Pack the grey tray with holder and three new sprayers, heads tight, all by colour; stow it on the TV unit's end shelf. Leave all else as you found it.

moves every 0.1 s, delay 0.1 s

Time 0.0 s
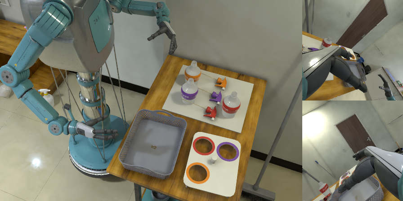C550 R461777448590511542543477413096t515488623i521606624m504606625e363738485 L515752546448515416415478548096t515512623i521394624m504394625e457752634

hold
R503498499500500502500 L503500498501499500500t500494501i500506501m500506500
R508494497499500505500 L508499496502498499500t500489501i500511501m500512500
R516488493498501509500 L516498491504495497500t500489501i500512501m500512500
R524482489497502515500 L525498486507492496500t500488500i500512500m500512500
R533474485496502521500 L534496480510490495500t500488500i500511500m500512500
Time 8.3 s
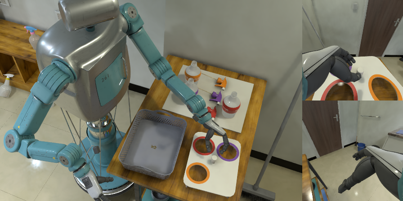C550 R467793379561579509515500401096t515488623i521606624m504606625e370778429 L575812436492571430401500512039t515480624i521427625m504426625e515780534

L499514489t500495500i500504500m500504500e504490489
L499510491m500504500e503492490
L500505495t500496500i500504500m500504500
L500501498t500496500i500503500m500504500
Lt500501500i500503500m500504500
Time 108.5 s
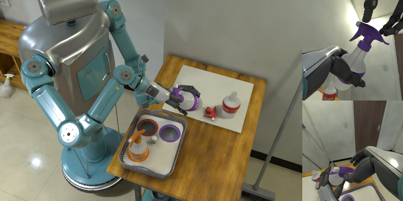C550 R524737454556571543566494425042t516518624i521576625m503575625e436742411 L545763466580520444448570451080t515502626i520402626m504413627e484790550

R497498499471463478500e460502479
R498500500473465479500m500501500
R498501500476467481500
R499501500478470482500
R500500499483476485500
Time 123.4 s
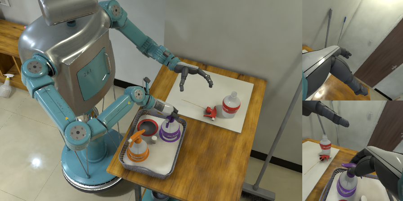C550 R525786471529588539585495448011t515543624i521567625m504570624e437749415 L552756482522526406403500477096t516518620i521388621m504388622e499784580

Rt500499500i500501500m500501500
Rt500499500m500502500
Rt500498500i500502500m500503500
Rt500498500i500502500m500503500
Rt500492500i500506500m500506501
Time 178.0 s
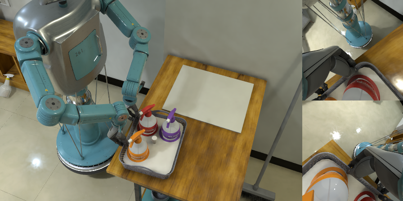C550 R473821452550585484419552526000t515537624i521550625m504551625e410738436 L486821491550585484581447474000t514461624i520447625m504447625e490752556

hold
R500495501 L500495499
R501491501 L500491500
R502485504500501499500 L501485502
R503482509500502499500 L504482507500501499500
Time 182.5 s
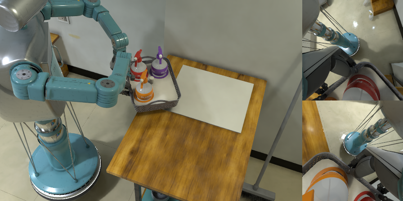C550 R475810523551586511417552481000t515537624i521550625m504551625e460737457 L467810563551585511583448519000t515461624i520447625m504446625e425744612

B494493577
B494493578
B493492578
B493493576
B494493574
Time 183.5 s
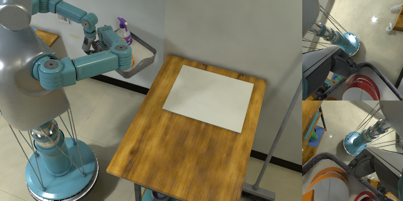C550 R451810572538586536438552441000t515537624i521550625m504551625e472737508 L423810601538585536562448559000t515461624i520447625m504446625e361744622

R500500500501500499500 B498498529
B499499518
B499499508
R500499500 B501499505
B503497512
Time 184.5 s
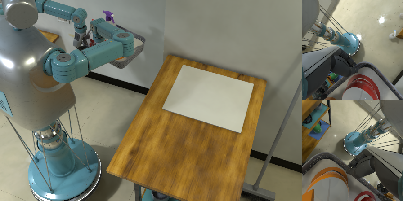C550 R441810588530585543451552430000t515537624i521550625m504551625e473737529 L408810611530585543549448570000t515461624i520447625m504446625e342744619

B516487564
B517486570
B518485574
B519484577
B520484579
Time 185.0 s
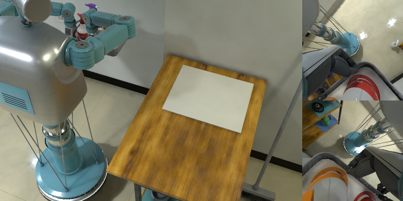C550 R428810609518585549471552420000t515537624i521550625m504551625e474737559 L389810623518585549529448580000t515461624i520447625m504446625e325744614

B520484579
B519484579
B519484577
B518485574
B517486569
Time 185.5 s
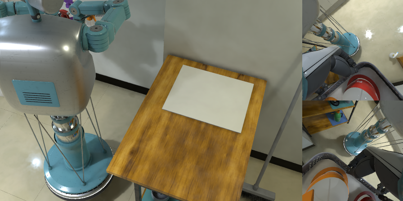C550 R406810628503585552496552415000t515537624i521550625m504551625e466737594 L366810630503585552504448585000t515461624i520447625m504446625e307744602

B516487564
B514488558
B512490551
B510491542
B508493533
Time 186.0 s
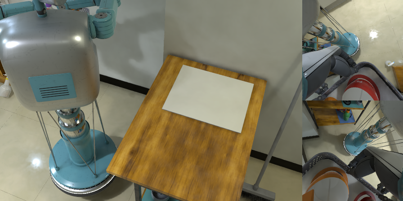C550 R387810637491585551515552416000t515537624i521550625m504551625e451737619 L347810630491585552485448584000t515461624i520447625m504446625e295744589

B506495523
B504497514
hold
hold
hold
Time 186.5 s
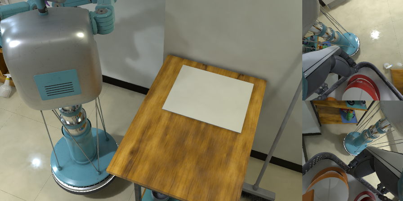C550 R381810640488585551521552417000t515537624i521550625m504551625e445737627 L342810630488585551480448583000t515461624i520447625m504446625e292744584

hold
hold
R500500500500500500500 L500500500500500500500
R500503500e501506500 L500503500
R500506500e502513500 L500506500e499511500
R500510500e503519501 L501510500e499518499
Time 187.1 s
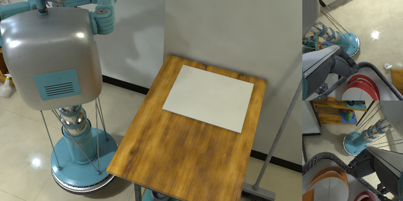C550 R381811639488586550521551417000t515537624i521550625m504551625e445738627 L342811630488586550480448583000t514461624i520447625m504446625e292745585

R500514500e503522502 L500514500e498521500
R500517500e502525503 L500518499e497524501
R500520500e502528504 L500521500e497526502
R500523500e502530504 L500523500e498528502
R500525499e502531503 L500525500500500500500e498529502
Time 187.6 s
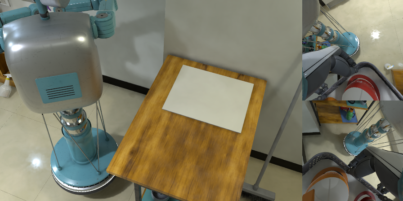C550 R381819640488586550521551417000t515537624i521550625m504551625e447751628 L342820630488586550480448583000t514460624i520447625m504446625e291757585

R500523500e501529504 L500524499e498527502
R500521500500500500500e501526505 L500521500e497525503
R500520500e501525505 L500519500e497525504
R500520500e502526505 L500520500e497525504
R500520500e502526505 L500521500e497525504
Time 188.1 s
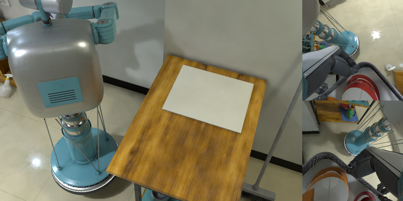C550 R382832639488586549521550416000t515537624i521550625m504551625e447766630 L342832630488586550480449584000t514461624i520447625m504446625e290771587

R500521499e501526505 L500521500e497525504
R500520500e501525506 L500520500e497525504
R500521500i497480490m501490496e501526506 L500521500e497525504
R500520500e501525506 L500521500e497525504
R500520500e501525506 L500520500e497524504
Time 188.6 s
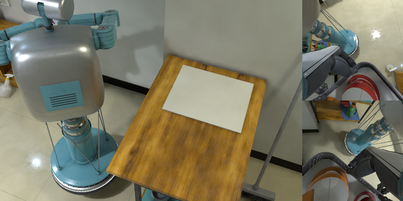C550 R382843639488586549521550416000t515537624i521550625m504551625e448780633 L342844630488586550480449584000t514460624i520447625m504446625e289785589

R500519500502501500500e501524506 L500519499e497524505
R500519500e501524507 L500519499e496524505
R500520500e501526507 L500521500i499519491m501507497e497526505
R500520500e501526507 L500520500e497526505
R500521500e500527506 L500521499e497526505
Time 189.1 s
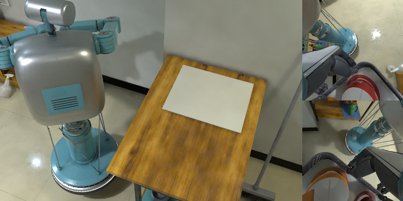C550 R382854639488586550520551416000t516537624i522550625m505551626e448794636 L342855630488586550480449583000t514460624i520447625m504446625e287798591

R500520500e500526507 L500520499i498518491e497525505
R500521500501500500500e500526507 L500521500e497525505
R500520500e500525507 L500520500e497525506
R500520500e500526507 L500520500t503473487i500519490m500508496e497525506
R500520500e500526507 L500520500e497525506
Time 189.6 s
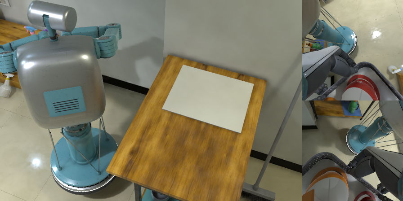C550 R382866639488586550521551416000t516537624i522550625m505551626e448808639 L342866630488586550480449583000t514460624i519447625m505446625e285812594

R500521500e499526507 L500520500e497525506
R500520499e499526507 L501520499e497526506
R500520500e499527507 L501520500e497526506
R500520500e499527507 L500520500e497526506
R500520500e499526507 L500520500e497526506
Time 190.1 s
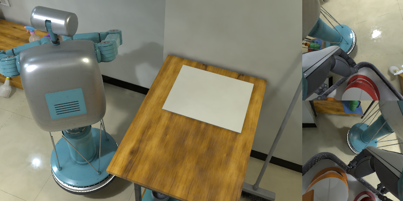C550 R382877639488586550521551416000t516537624i522550625m505551626e448822643 L342877630488586550480449584000t514460624i520447625m504446625e284826597

R500519500e499526507 L500519500e498525506
R500519500e498526507 L500519500e498525506
R500519500e498526507 L500519499e498525506
R500518500502500500500e498525508 L500518499e498525507
R500514500e497524509 L500514500502500500500e498524508
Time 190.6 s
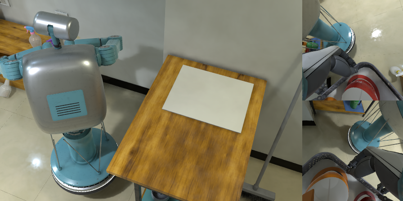C550 R382888639488586550520551416000t516537624i522550625m505551626e448836647 L342888630488586550480449583000t514460624i520447625m504446625e282839600

R500510500e498519507 L500510500e498518507
R500506500e499512503 L500506500e499511504
L500502500501500501500
R500500499
hold
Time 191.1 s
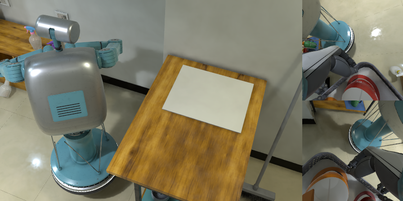C550 R382893640488585550520552417000t516537624i522550625m505551626e447845650 L342893630488585551480448583000t514460624i520447625m504446625e281847603

hold
L500500499
hold
R501503499 L501503499
R502507499502499500500 L502507498501499500500
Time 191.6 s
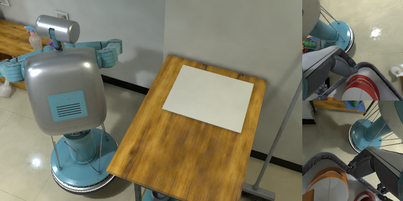C550 R382893639488586550521552417000t516537624i522550625m505551626e447845649 L342893630488585551480448583000t514460624i520447625m504446625e281847603

R503513498502498500500t504531486i497480490m500490494 L504513496501498499500
R505518498501498500500 L506518494501497498500
R507525497501497501500 L508525491502497498500
R508531496501496501500 L510531489502496498500
R509538495501495500500 L512538487502495497500
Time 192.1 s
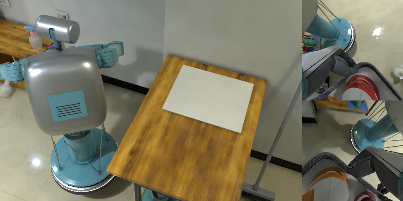C550 R384901638486585550523552418000t515537624i521550625m504551625e450848647 L344901628488585551476447582000t514460624i520448625m504446625e282852600

R511544494501494500500 L514544486502494497500
R512549493501493501500 L516549484502493497500
R514553493501493501500 L518552484502493496500
R513554493502493501500 L518554484503493496500
R513554493502493501500 L518554484503493496500t505473487i500518491
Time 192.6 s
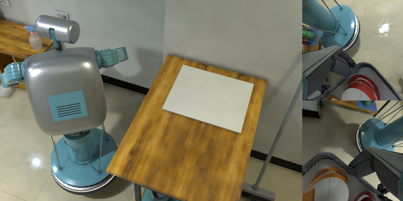C550 R390926636480585549533553421000t515537624i521550625m504551625e455856641 L352926620486585551464447577000t514460624i520448625m504446625e288863591

R513554493501493501500 L518554483503493496500
R513555493501493500500 L518554484503493496500
R512554494501493501500 L518555484503493497500
R512554494501493501500 L518554485503493497500
R512552494501493501500 L518551485504493496500
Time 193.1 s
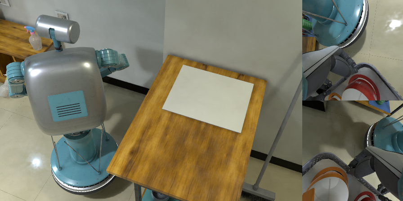C550 R396955632473585546543553427000t515537624i521550625m504551625e455864632 L361956612484583553451447569000t514461624i519448624m504446625e299874581

R510548494501493501500 L516548486504493496500
R509542495501494501500 L515542488503494497500
R508537496501495500500 L513536491503495497500
R506530497501497500500 L510530493503496498500
R504523497501497501500 L508524494502497498500
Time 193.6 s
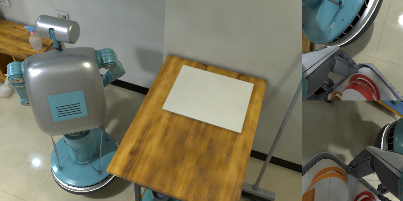C550 R402980630468584543551554433000t515537624i521550625m504551625e447873623 L369980605482582555441447560000t513461624i519448624m504446625e316881574

R504517498 L507517496
R502511499501499500500 L505511497501498499500
R500506499
L501501499
hold
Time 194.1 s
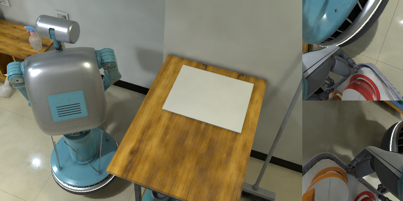C550 R403989629466584542554554435000t515537624i521550625m504551625e442876618 L371989603481582555437447557000t513461624i519448624m504446625e326882572

hold
hold
Re503502497
Re506505491
Re508507486
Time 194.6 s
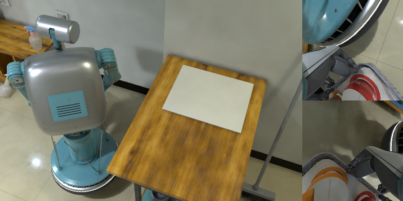C550 R403989629466584542554554435000t515537624i521550625m504551625e442876617 L371989603481582555437447557000t513461624i519448624m504446625e326882572

Re507507484
Re506507483
Re505507483
R500500499501500501500e504507482
Re502506482
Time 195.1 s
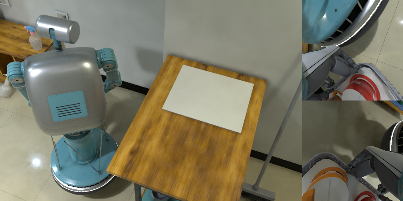C550 R403989629466584542554554435000t515537624i521550625m504551625e445879610 L371989603481582555437447557000t513461624i519448624m504446625e326882572

Re501506482
Re500506482
Rt503531486i498481491m501489494e499505484 Lt506472487i500517492m500509495
hold
Lt506472487i500516493
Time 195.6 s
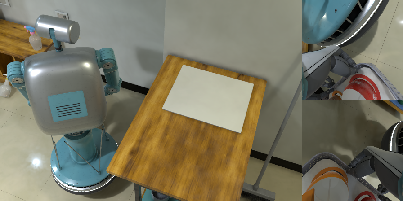C550 R403989629466584542554554435000t515537624i521550625m503551625e444882601 L371989603481582555437447557000t514461624i520448624m504446625e326882572

L500500501i498513494m501508496
Rm504488494
Li501518492
Li498514494 B502499501
Li497512494 B506494506
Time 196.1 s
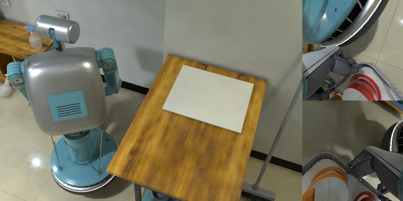C550 R403989629466584542554554435000t516537624i522550625m504551625e444882601 L372989603482582555437447557000t516461624i522448625m503446625e326882573

R501500501 Li498514493 B514487513
B521480521
Lt503473487i499516493 B528475527
B535470533
B540465538
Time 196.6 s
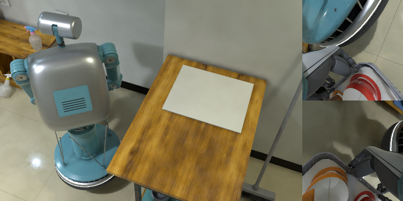C550 R403989640463584540557554439000t516537624i522550625m504551625e445882614 L373989612479581554434447553000t516460624i521448625m503445625e329882579

B544461542
B547459545
B550457547
B552456548
B552456548
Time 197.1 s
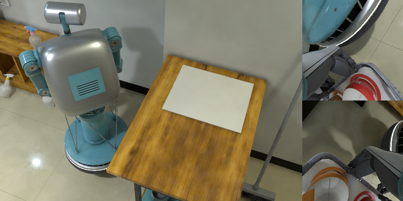C550 R398989669458584534567554449000t516537624i522550625m504551625e444882651 L373989637470582550426447542000t515460624i520448625m503445625e335882597

B550457547
B547459545
B544462542
Lt502473487i499517492 B540465539
B535469534
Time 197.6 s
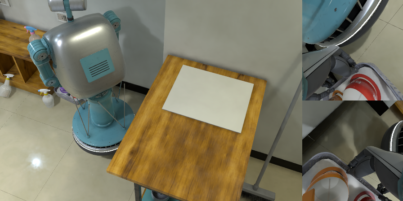C550 R387989700452584525575554461000t516537624i522550625m504551625e436882690 L368989664462582543420447528000t515460624i520448625m503445625e338882618

Li499515493 B529474528
Li496511496m502509496 B523480521
L500500499501500501500i495508497 B515487514
B508493508
L500499499i497514494m501510495
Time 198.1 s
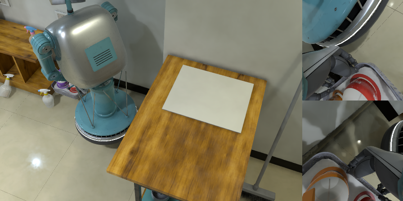C550 R379989716450584521578554469000t516537624i522550626m504551625e428882711 L363989678458582540417447520000t515461624i523448626m504446625e338882629

Lt503473487i497515493
hold
hold
Lt504473487i498516492m500510494
hold
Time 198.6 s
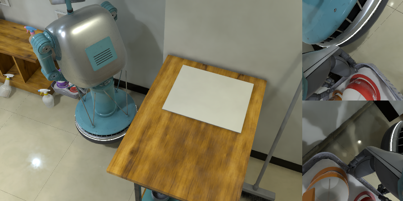C550 R379989717450584521578554469000t516537624i522550626m504550625e428882711 L363989678457581540417447520000t514461624i520448625m504446625e338882629

Li498514493m500510495
Li494507497m501508497
hold
Lt503471486i496511495
R500499500 Lt504473487i497515493m501510495
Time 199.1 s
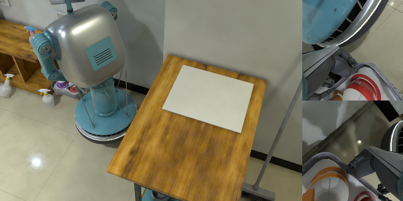C550 R378989717450584521578554469000t516537624i522550625m504550625e428882711 L363989679458581540417447520000t515461624i523447625m504446625e338882630

B506503500
B517507500
B529512501
B540516502
L500499501501500500500 B548520502
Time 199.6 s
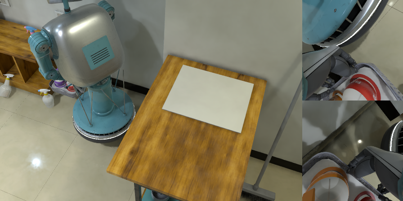C550 R372989720450584521578554469000t516537624i522550626m504550625e422882715 L356989681457581540418447520000t514461624i522448625m503446625e331882633

B554523501
B557524501
L500500500 B558524502
B556524502
B551522501
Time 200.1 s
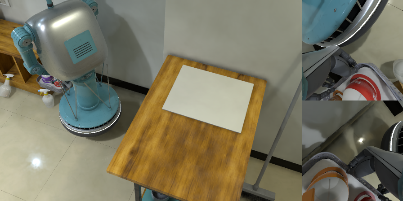C550 R342989733450584520578554470000t516537624i522550626m504550625e392882728 L327989695458581540417447519000t514461624i522448625m503446625e302882645

B544518501
B535514501
B525510501
B513506501
hold
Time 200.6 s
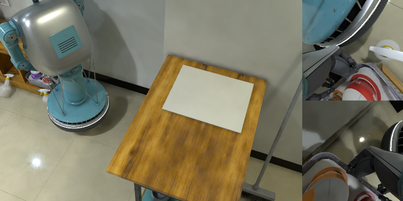C550 R320989743450584520579554470000t516537624i522550626m504550625e369882738 L305989704458581540417448519000t514461624i522448625m503446625e280882655

hold
hold
hold
hold
R499501501 L499501502
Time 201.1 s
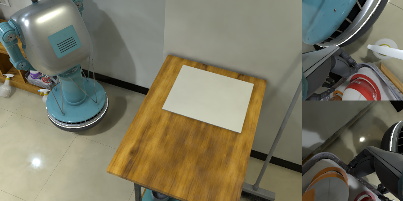C550 R319989743450584520579554470000t516537624i522550626m504550625e369882738 L304989705457581540417447519000t514461624i522448625m503446625e279882655

R497502503 L497502504t506473487i498516493
R495504506500500500500e486498503 L495504506500500500500
R494506507e480497503 L494506507
R495508507500500500500e479497499 L495507506500500500500
R497508505e482499495 L497507504
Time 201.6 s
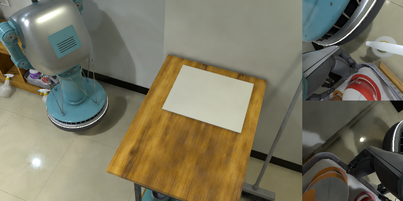C550 R317991745450585520579553470000t516537624i522550626m504551625e363881739 L302991707458582539417448519000t515461624i521448625m503446625e281881659

R498507503e484499494 L498507503500499500500
R499506501500500500500t502524490i497485493m500491495e487499495 L499506501500500500500t504479491i499512494m501508496
R500504500t501508497i499495498m500497498 L499504500500500500500t501493498i500504499m500503499
R500502500t500499500i499501500m500501500 L500503500t500501500i500499500m500499500
Lt500501500i499499500m500498500
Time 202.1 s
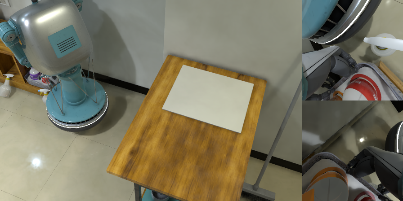C550 R316994746451585519580552470000t516535625i524549625m504550625e355880736 L301994708459583538416449520000t515462624i522447625m504446625e286880665

Rt500499500i499503501m500503501 Lt500501499i499498499m500497500
R501502500t500499499i500503500m500503500 Lt500501499i500497500m500497500
R501501500t500496499i500511501m500508500 Lt500504499i500492500m500494500
Rt500492499i500513500m500512500 L500500500t501509500i500490500m500492500
R500499500 L500499500
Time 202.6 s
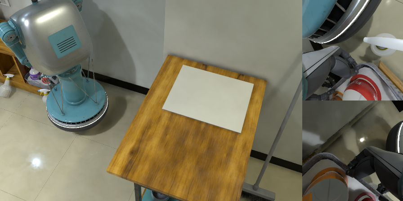C550 R316994746451585519579553470007t516532624i522554627m504554625e354880736 L301994708458582539416449519007t514465624i522444625m504442625e287880665

R500495500t499497500i499506498 L500495500t501504501
R500491500t500502501i499501499m500502500 L500491500t500500501
R500488500 L499488500
R500488500t500503500 L499488500i500500501
R500492500 L499492500
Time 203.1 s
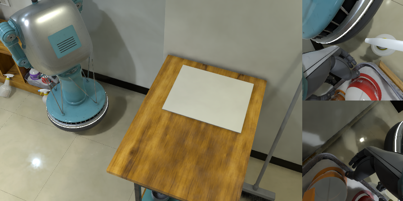C550 R316991746451585519579553470022t515528625i521565625m504564625e361881739 L301991708458582539416449519021t515472625i522436625m503436625e281881661

Lm501500500
hold
hold
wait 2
R500501500 L501501500
R501501500
